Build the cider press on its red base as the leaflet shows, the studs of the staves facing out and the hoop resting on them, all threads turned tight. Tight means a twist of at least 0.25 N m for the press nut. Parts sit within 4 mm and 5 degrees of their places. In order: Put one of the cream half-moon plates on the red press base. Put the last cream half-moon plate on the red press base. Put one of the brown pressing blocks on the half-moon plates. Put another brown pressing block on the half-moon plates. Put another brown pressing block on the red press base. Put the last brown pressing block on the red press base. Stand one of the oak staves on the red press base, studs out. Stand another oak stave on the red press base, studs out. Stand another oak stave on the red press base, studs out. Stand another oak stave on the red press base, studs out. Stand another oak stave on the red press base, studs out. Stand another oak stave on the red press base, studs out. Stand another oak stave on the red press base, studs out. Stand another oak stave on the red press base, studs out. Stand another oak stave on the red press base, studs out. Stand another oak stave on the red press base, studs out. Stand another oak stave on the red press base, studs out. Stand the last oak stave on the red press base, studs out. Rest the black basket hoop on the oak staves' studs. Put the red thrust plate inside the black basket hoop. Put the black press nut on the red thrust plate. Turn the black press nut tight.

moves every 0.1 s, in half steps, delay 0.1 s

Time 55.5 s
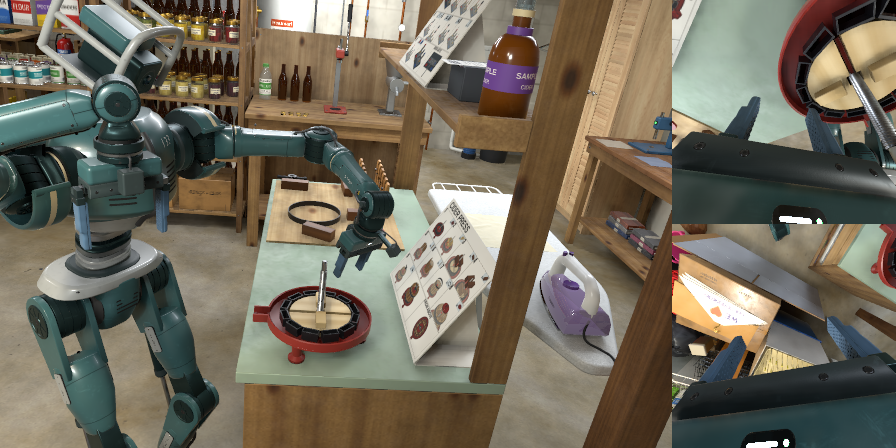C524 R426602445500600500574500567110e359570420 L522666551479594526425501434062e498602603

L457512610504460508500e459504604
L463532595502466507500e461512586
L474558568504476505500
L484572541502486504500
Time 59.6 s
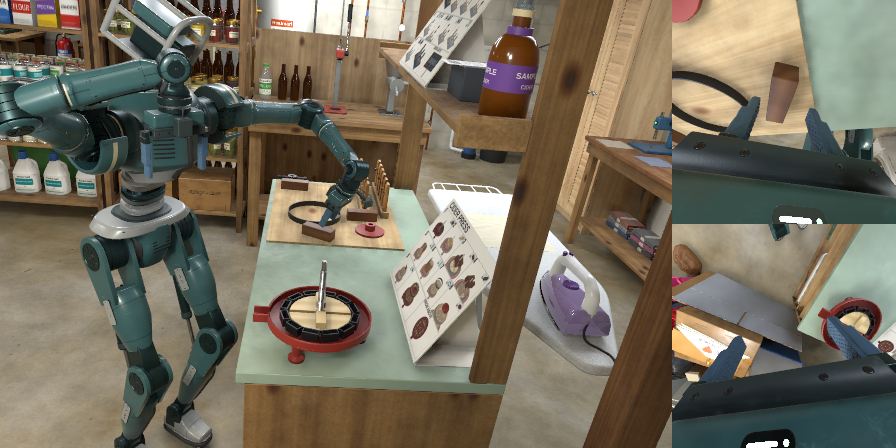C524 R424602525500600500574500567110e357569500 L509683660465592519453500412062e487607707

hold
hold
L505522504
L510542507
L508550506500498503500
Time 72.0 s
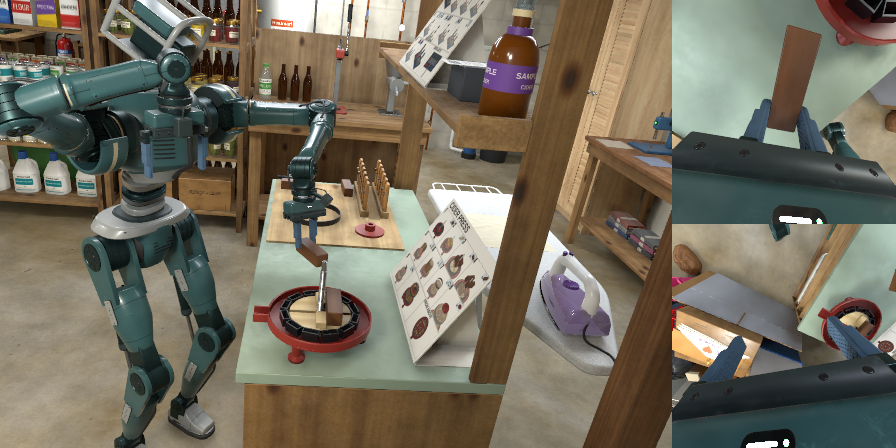C524 R424602525500600500574500567110e358570500 L494672586511598483415501447035e498598671

L459500379499530502500
L464500378497532500500
L481500378498534499500
L503498380498534499500
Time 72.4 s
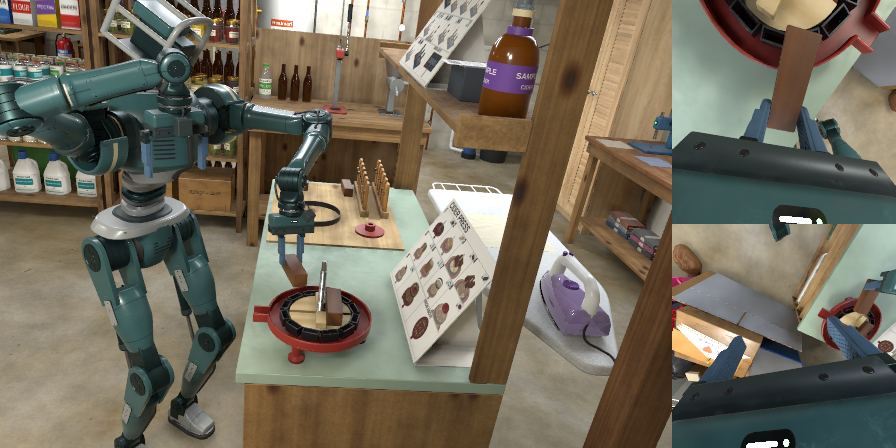C524 R424602525500600500574500567110e358570500 L486672560507598481405500468035e496601646

L529498392498532499500
L550500407498528499500
L554500428497522498500
L548500449497518498500
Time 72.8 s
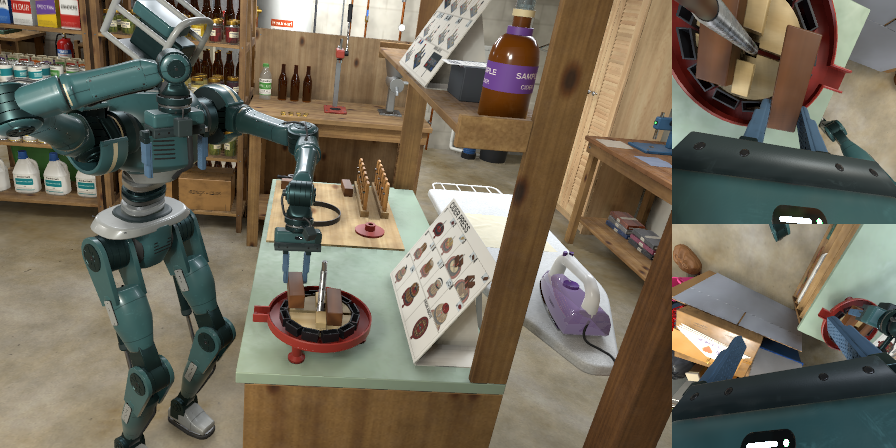C524 R424602525500600500574500567110e358570500 L492672538501598480401499490035e487606626

L537498470
L520500490498504499500
hold
hold
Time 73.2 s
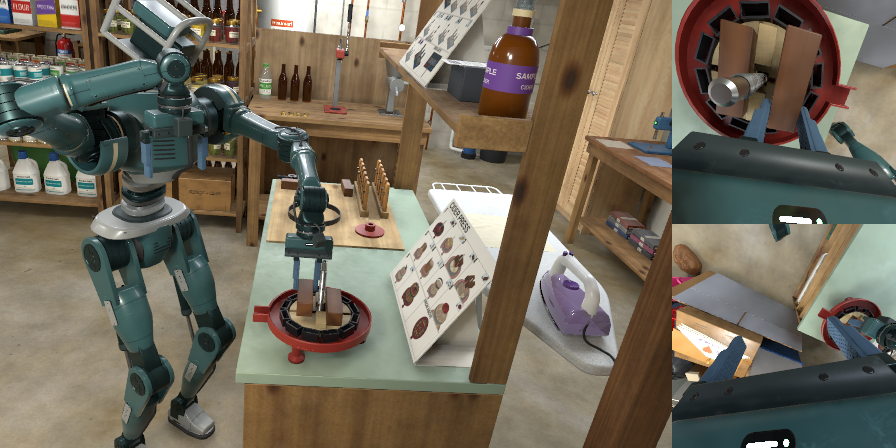C524 R424602525500600500574500567110e358570500 L497672532501598479400500497035e480609617

hold
hold
hold
L503498500
hold
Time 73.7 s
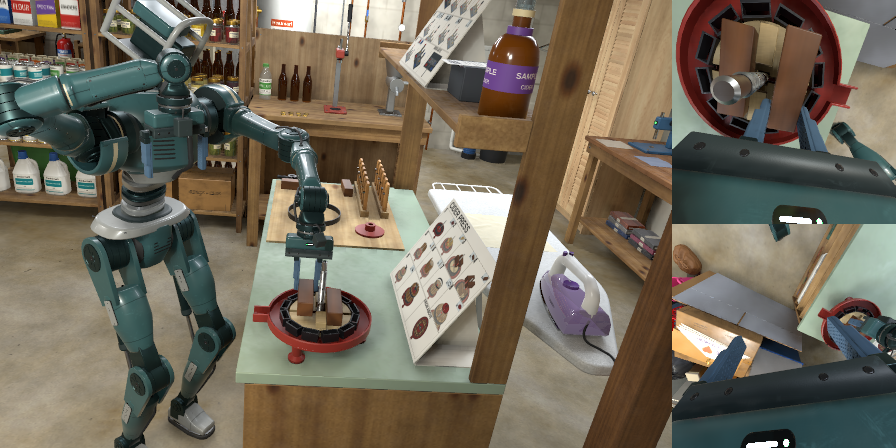C524 R424602525500600500574500567110e358570500 L497672533501598479400500497035e480609617

hold
L500502500
L503512502501500498500
L506522505504498498500
L505526504
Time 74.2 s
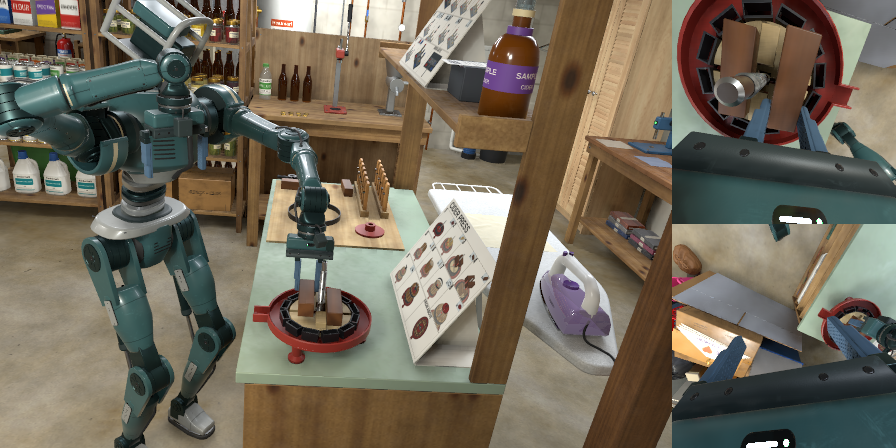C524 R424602525500600500574500567110e358570500 L498673533501598479400501497035e480609617

L502522501
L502516501
L502510501
hold
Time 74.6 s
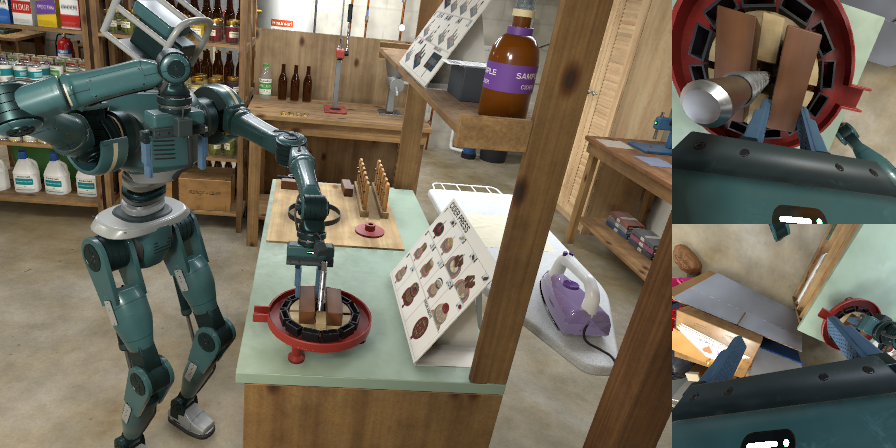C524 R424602525500600500574500567110e358570500 L499678533502598481400501496035e479612616

hold
hold
L500502500503500500510
L500502500503500500509
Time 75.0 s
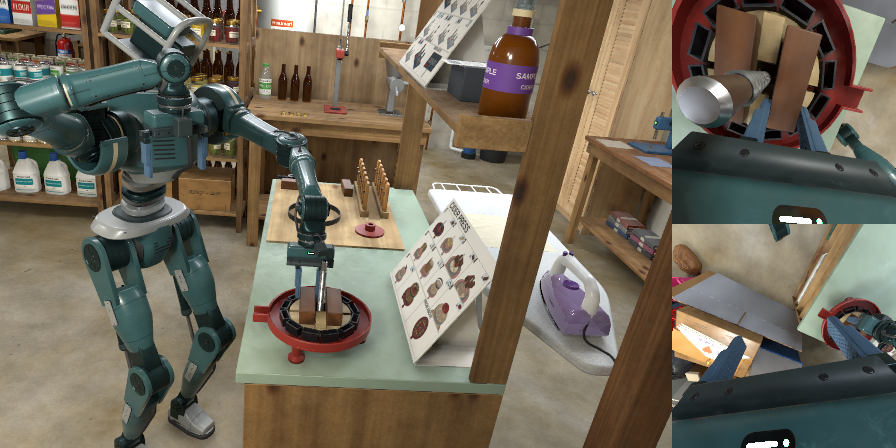C524 R424602525500600500574500567110e358570500 L499678533502598480400501496035e479612617

L500502500
hold
L500488500
L500466500
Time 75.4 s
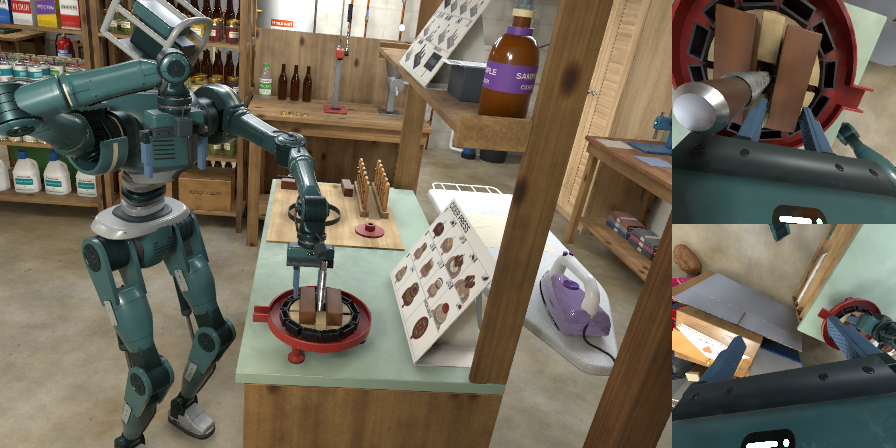C524 R424602525500600500574500567110e358570500 L499678533502598481400501496044e479612616

L500436500
L500408500
L500390497
L498388499
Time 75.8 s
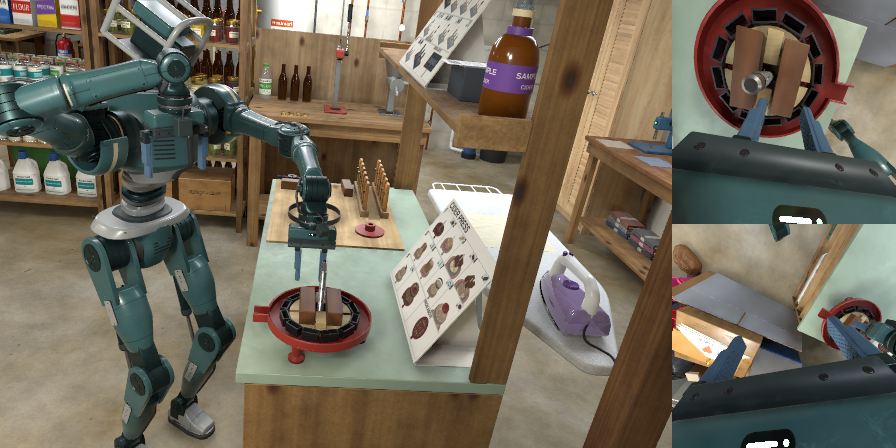C524 R424602525500600500574500567110e358570500 L499663533502598481400501496044e481605617

L500406500
L500432500
L500460500
L500484500
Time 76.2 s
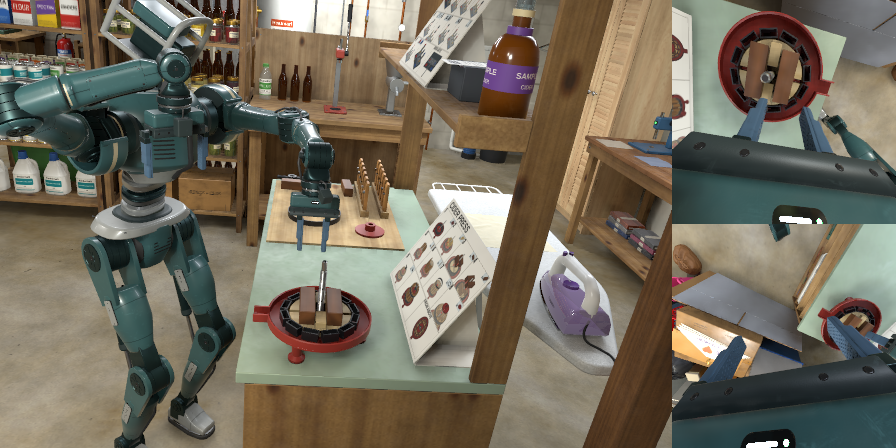C524 R424602525500600500574500567110e358570500 L499645533502598481400501496044e480595617

hold
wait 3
L498500499
L498502499
hold
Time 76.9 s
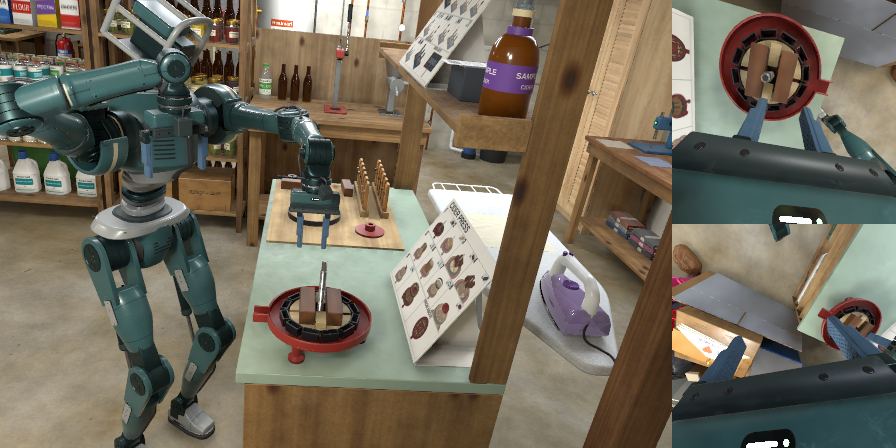C524 R424602525500600500574500567110e358570500 L499644533502598481400501496044e480594617

hold
hold
B500500496
B500500485
B500500469
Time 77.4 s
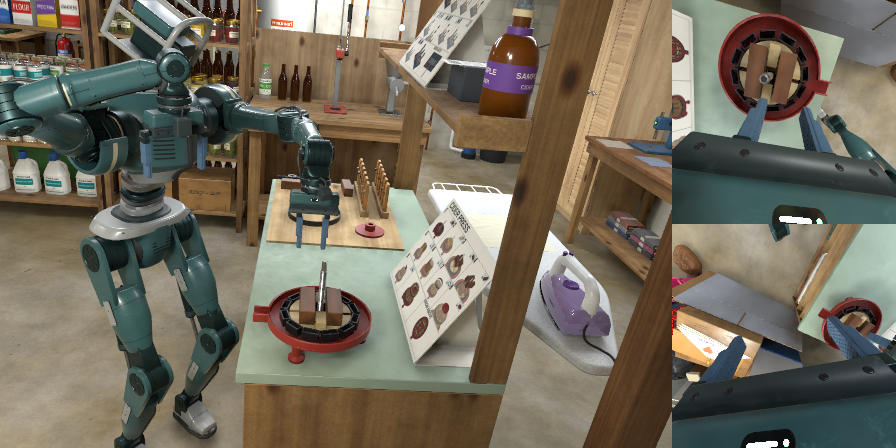C524 R423602525500600500575500567110e357570500 L498644532502598481400501497044e480594617

B500500454
B500500441
B500500433
B500500430
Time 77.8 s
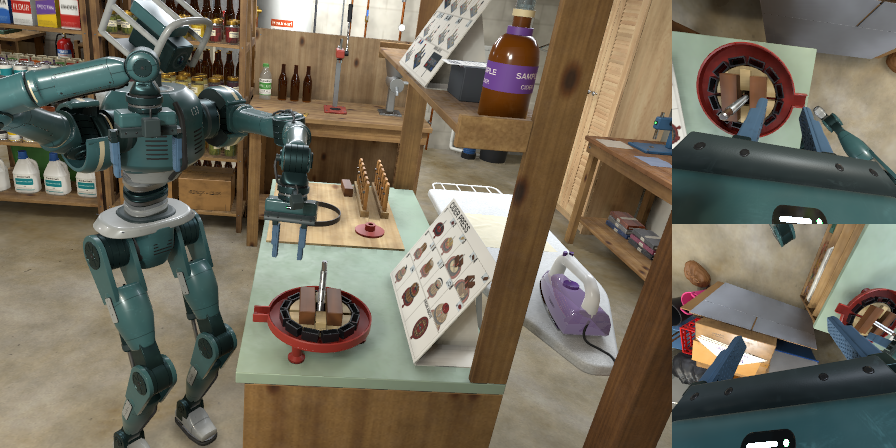C524 R408602519500600500583500555110e342570504 L483644516499598481401501511044e478594604

B500500431
B500500435
B500500444
B500500457
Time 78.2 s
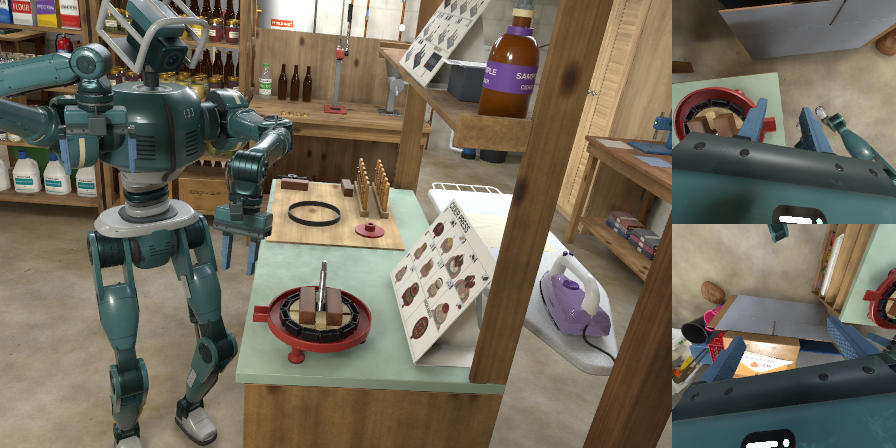C524 R386602515500600500593500537110e318570514 L459644497495598482405501531044e471594584

L502500501499500502500 B500500472
hold
hold
L501500498
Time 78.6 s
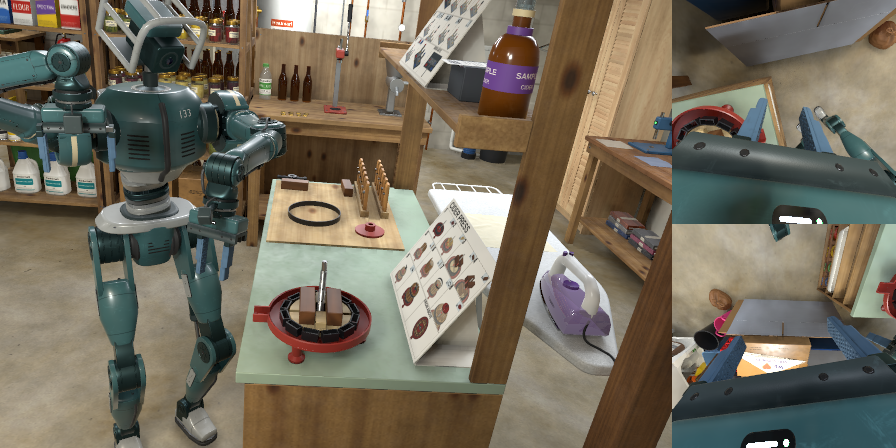C524 R379602515500600500595500531110e308570520 L450644492494598482407501537044e468594576

hold
hold
hold
hold
L510500527503488500500
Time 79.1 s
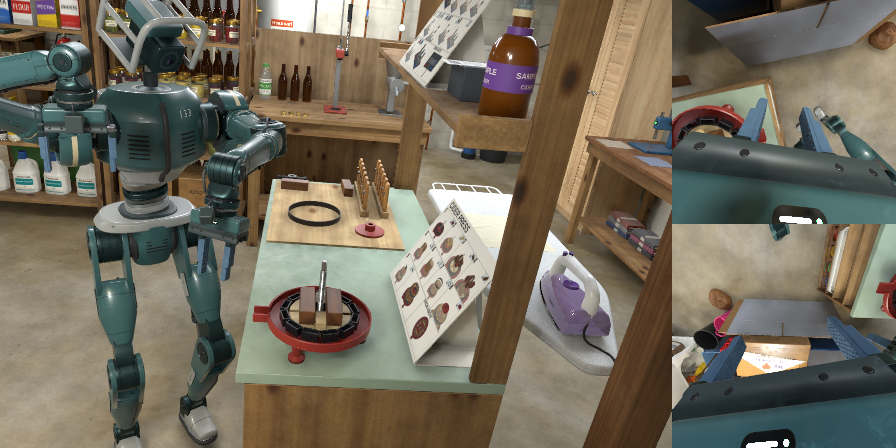C524 R379602515500600500595500531110e308570520 L450644492493598482407501537044e468594576

L519500562506474499503
L534500598508458499500
L540500620513448500503
L543500632514444501500
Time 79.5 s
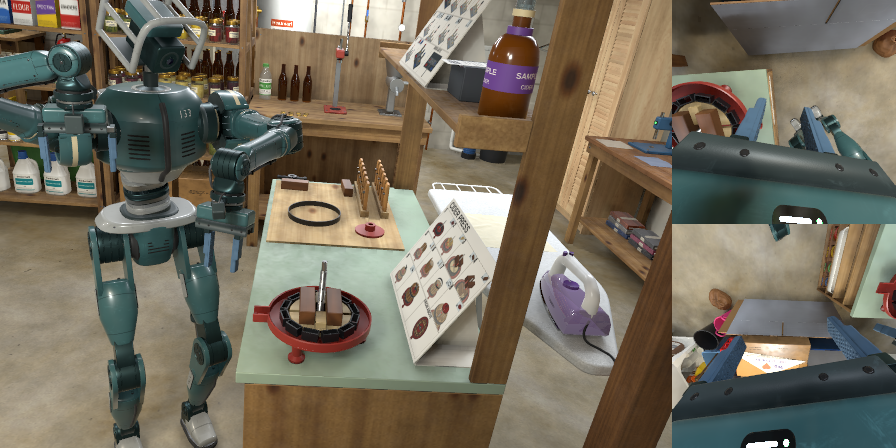C524 R379602515500600500595500531110e308570520 L454644504497599484402501521047e480592584

L542500634514442501500
L542500634514442501500
L539500634515442504504
L539500634515442506500
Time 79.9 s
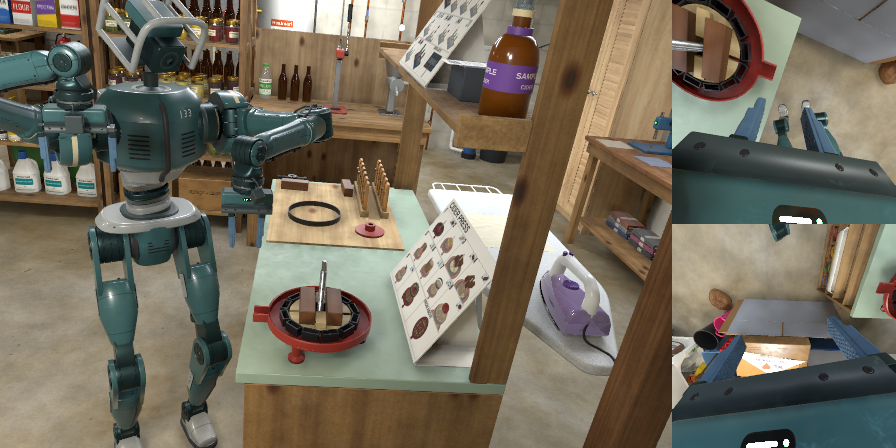C524 R379602515500600500595500531110e308570520 L463644531502600492402500479049e497588603

L539500634515442506500
L540500633512442507500e540498613
L537500633511442508504
L537500633511442508500
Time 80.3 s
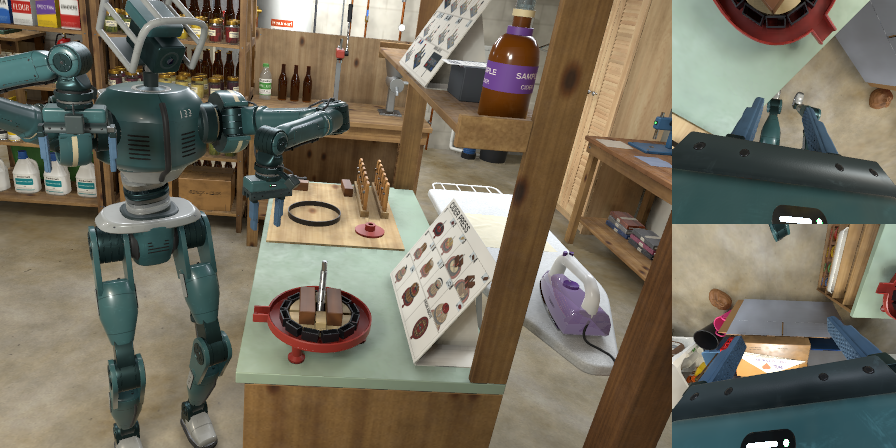C524 R379602515500600500595500531110e308570520 L471644559499600501420500441053e507588626

L539500632512442511500
L537502630509442512500
L537508630509442512504
L535524624507444510500
